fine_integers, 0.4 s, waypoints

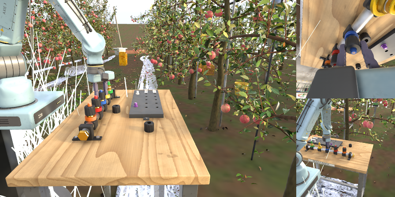R 439 -50 941, 0 0 -100, 69 73 0, 33. Camera 638 -800 1155, 1 95 -30, 100 -1 0
43895,-5020,94080,11619,29155,29,3288

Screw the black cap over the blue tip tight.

43573,-4346,94077,17757,25880,25,2299
